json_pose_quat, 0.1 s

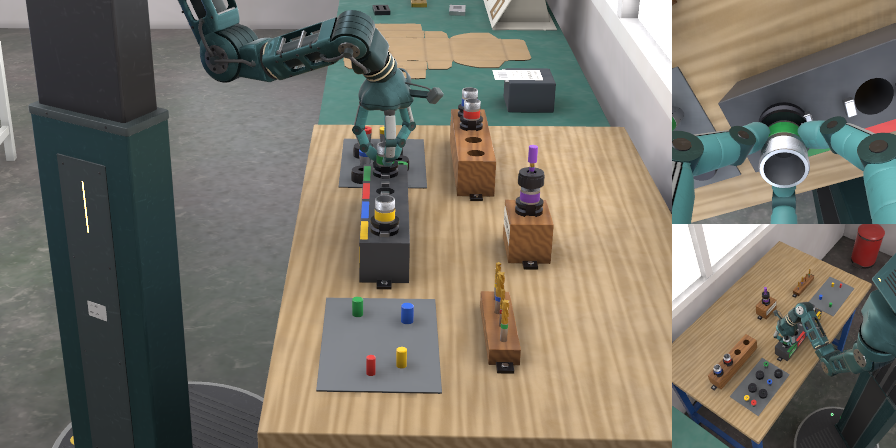R 155 -426 110, 0 -1 -100, -94 34 0, 24, tips 0 -20 151, 17 10 151, -18 10 151. Base. Camera -1470 -1361 849, 76 49 -42, 54 -84 -1
{"arm": {"position": [0.155, -0.426, 0.110], "rotation": [0.005, 0.572, -0.820, 0.005], "gripper": 0.024, "thumb": [0.000, -0.020, 0.151], "index": [0.017, 0.010, 0.151], "middle": [-0.018, 0.010, 0.151]}, "base": [0.000, 0.000, 0.000]}

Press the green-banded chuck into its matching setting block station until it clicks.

{"arm": {"position": [0.155, -0.424, 0.092], "rotation": [0.003, 0.572, -0.820, -0.004], "thumb": [0.000, 0.011, 0.131], "index": [-0.022, -0.013, 0.118], "middle": [0.022, -0.013, 0.119]}}
